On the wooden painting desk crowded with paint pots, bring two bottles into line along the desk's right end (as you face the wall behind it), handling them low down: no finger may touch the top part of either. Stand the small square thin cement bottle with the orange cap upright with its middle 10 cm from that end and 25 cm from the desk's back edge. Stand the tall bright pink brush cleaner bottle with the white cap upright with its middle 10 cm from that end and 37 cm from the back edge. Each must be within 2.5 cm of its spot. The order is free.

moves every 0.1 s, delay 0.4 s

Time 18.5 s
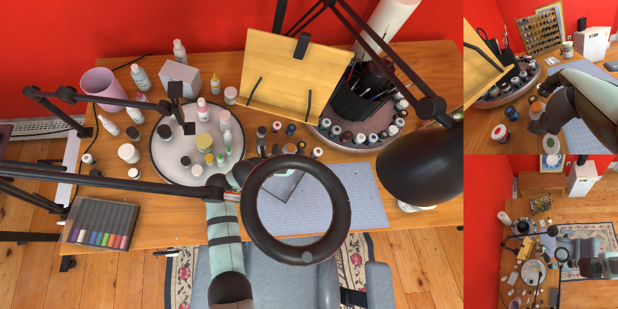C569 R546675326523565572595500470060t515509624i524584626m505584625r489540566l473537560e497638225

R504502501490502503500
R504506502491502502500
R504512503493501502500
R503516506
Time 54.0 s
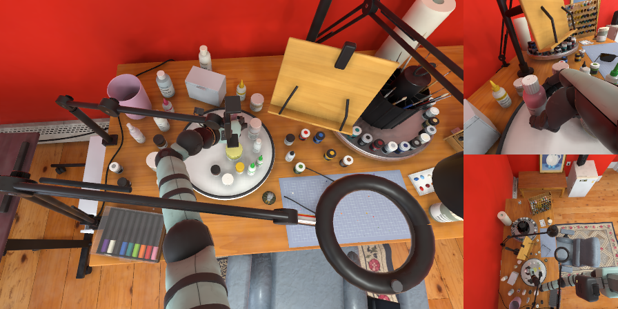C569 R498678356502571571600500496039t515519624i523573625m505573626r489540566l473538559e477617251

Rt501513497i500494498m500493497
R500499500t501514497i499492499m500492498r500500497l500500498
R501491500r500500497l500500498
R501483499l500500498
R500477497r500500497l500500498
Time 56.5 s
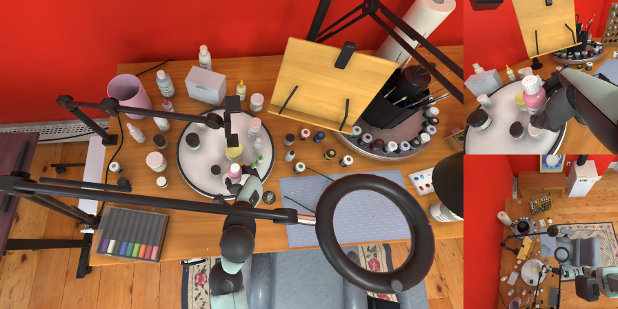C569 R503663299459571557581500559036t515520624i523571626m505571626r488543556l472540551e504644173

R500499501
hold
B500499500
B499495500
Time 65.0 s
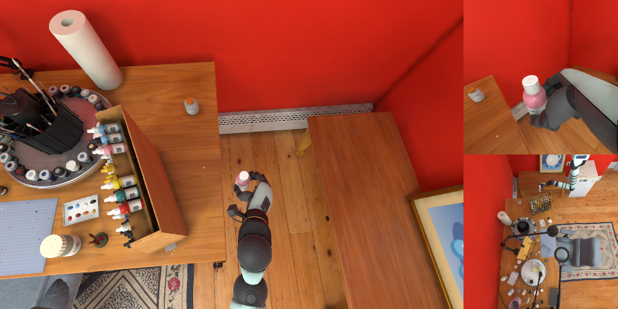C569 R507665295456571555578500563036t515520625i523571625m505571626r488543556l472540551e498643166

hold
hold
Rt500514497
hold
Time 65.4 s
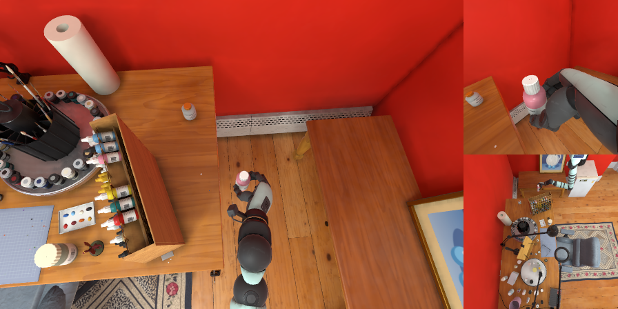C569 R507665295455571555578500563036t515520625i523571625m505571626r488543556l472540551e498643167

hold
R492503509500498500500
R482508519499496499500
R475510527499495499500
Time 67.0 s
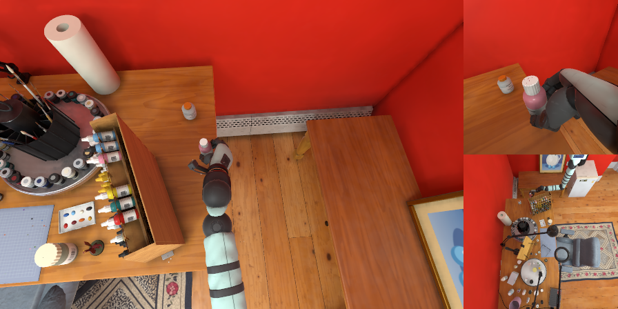C569 R476678328448574542562500578036t515520625i523571625m505571626r488543556l472540551e499644200

R482507517500498500500
R486506513
R490506510500499500500
R493506506
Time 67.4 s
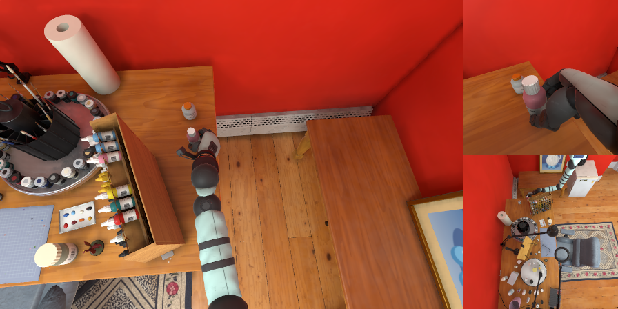C569 R465681339445574538558500582036t515520625i523571625m505571626r488543556l472540551e496642213

R496506503
R498505502
R499504501
R500503500
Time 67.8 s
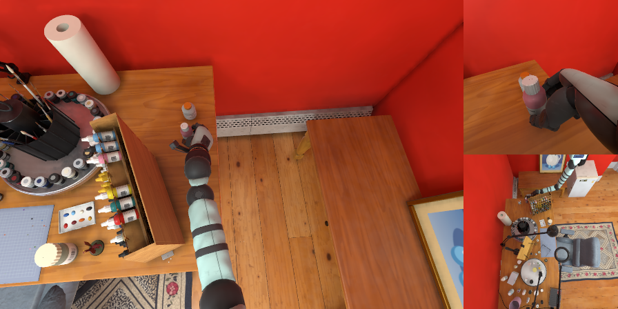C569 R459684344444574538556500583036t515520625i523571625m505571626r488543556l472540551e493639221

Rt501514497
hold
hold
Rt500507499i500497499m500497499
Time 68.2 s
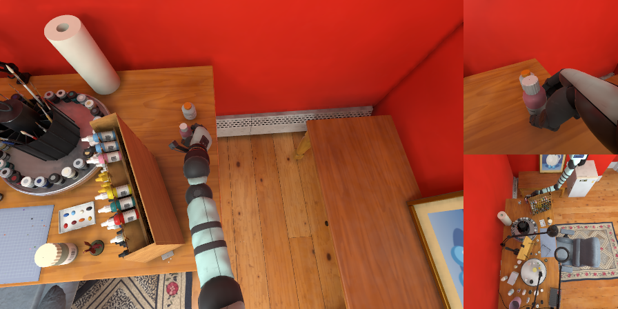C569 R458686345444574537556500583036t515520625i523571625m505571626r488543556l472540551e492638222

Rt500500501i500499500m500499500
Rt500499500i500501500m500501500
hold
Rt500500499i500501500m500501500
Rt500499500i500501500m500501500
Rt500495500i500505500m500505500
Rt500493500i501508500m500508500r500498505l500499504
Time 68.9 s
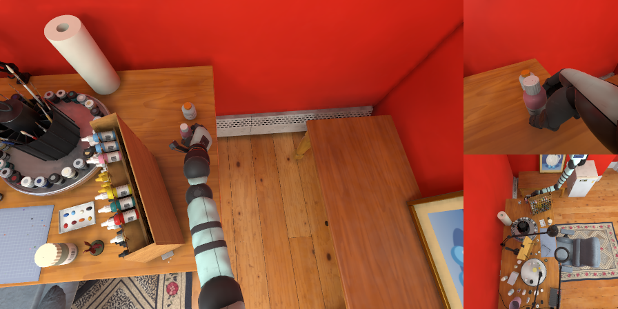C569 R458686345444574538556500583038t515519625i523572625m505572626r488543556l472540551e492638222

Rt500492500i501510500m500510500r500499505l501498505
Rt500493500i501509500m500509500r500500506l501498506
Rr500499505l500499504
Rr500499505l500499503
Rr500499503
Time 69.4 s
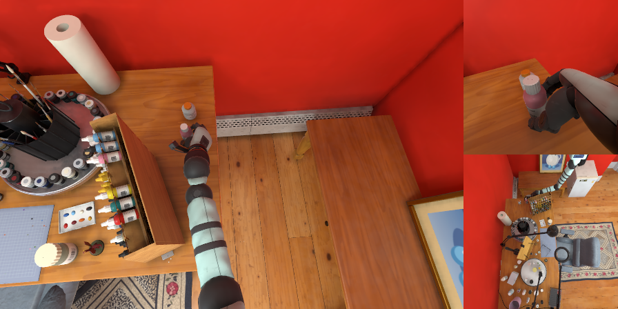C569 R458686345444574537556500583048t515514625i523577625m505577626r488542557l472540552e492638222

Rl500500501
R503498498
R509495493
R516493489
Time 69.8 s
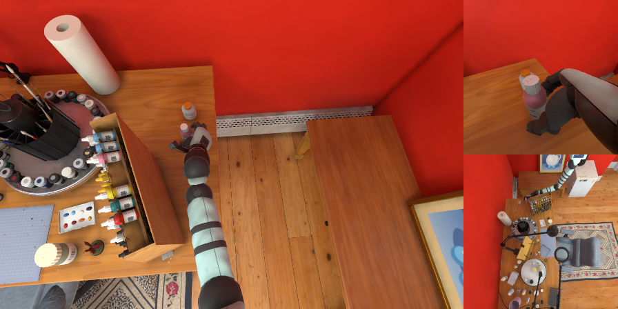C569 R458686345444574537556500583064t515507625i524586625m505586626r489540565l473537559e492638222

R520491486
R522488483501501501500
R522487480502502502500
R524486476503503503500
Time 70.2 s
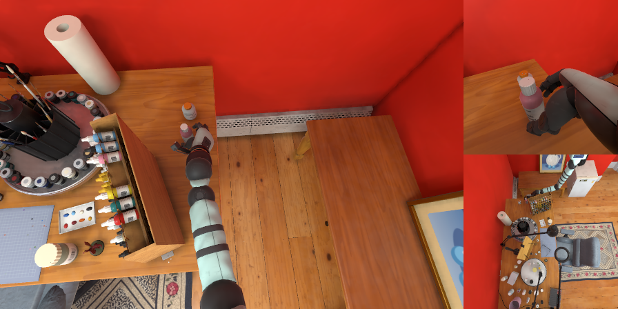C569 R460685344444574538556500583064t515507625i524586625m505586626r489540566l473538559e493639220

R526483474504505505500
R526483471504505506500
R524484472504505506500
R522485475504505505500
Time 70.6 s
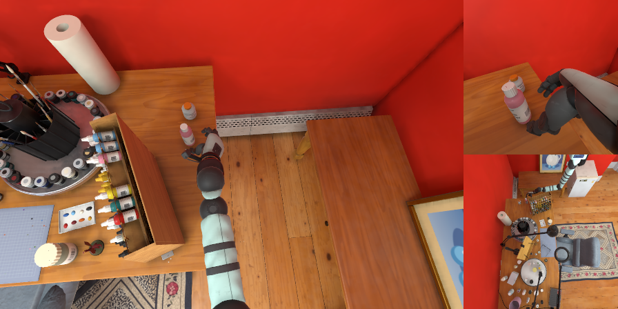C569 R469680336444573539557500582064t515507625i524586625m505586626r489540566l473538559e497642211

R518487479503504504500
R512491486502503503500
R505496494
hold
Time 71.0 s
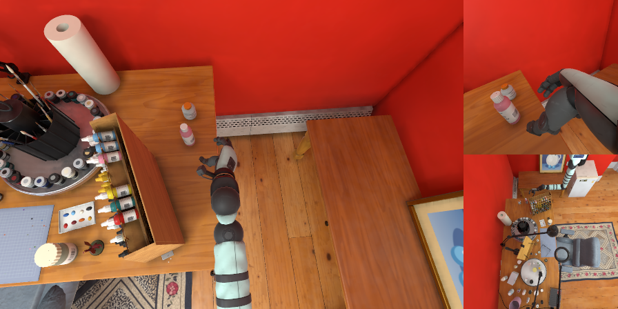C569 R481672323442565549564500577064t515507625i524586625m505586626r489540566l473538559e501645195

hold
hold
hold
hold
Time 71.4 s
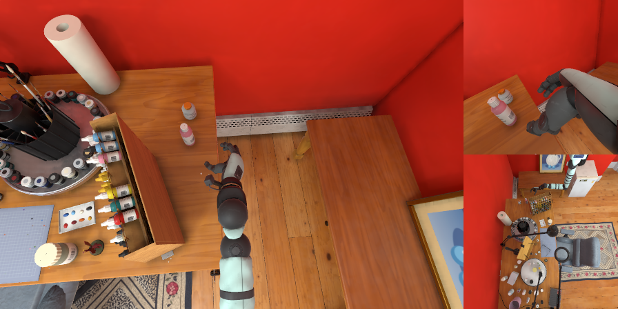C569 R486668318442562553567500574064t515507625i524586625m505586626r489540566l473538559e501645187

hold
hold
hold
hold
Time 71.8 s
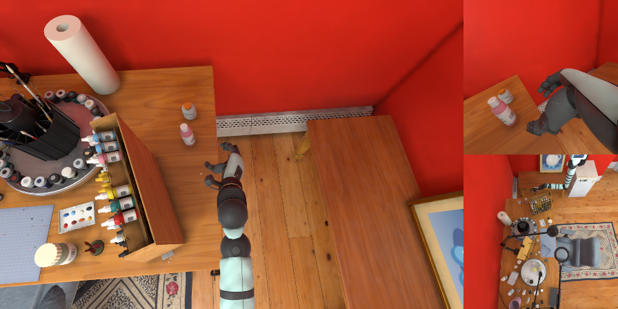C569 R486668318442562553567500574064t515507625i524586625m505586626r489540566l473538559e501645187

hold
hold
hold
hold
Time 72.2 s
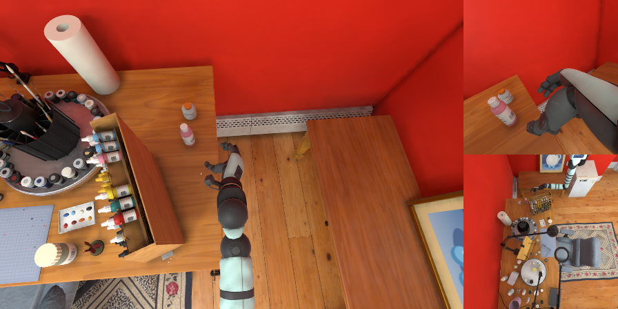C569 R486668318442562553567500574064t515507625i524586625m505586626r489540566l473538559e501645187

done
